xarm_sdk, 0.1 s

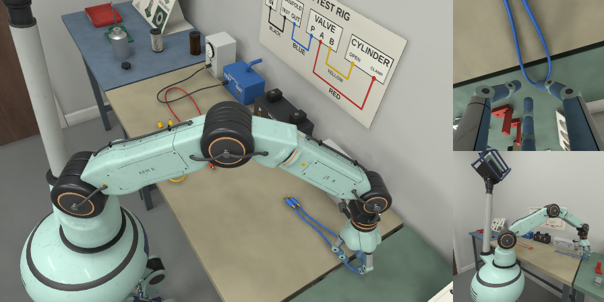R 552 -359 59, 4 -18 -98, 76 -63 15, 29, tips 0 -23 146, 19 11 146, -20 11 147. Base. Camera 45 -589 924, 31 61 -73, 90 -43 2
arm.set_servo_cartesian([551.8, -359.1, 58.9, 171.4, 6.5, 49.1])
arm.set_gripper_position(174)
arm.move_thumb(0.0, -22.6, 146.4)
arm.move_index(19.4, 11.3, 146.4)
arm.move_middle(-19.7, 11.1, 146.9)
base.move(0.0, 0.0, 0.0)

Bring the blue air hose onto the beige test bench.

arm.set_servo_cartesian([550.8, -358.4, 56.7, 177.1, 2.5, 53.0])
arm.move_thumb(0.0, -22.7, 146.4)
arm.move_index(19.2, 10.9, 147.1)
arm.move_middle(-19.8, 11.1, 146.9)
base.move(0.0, -0.1, 0.0)
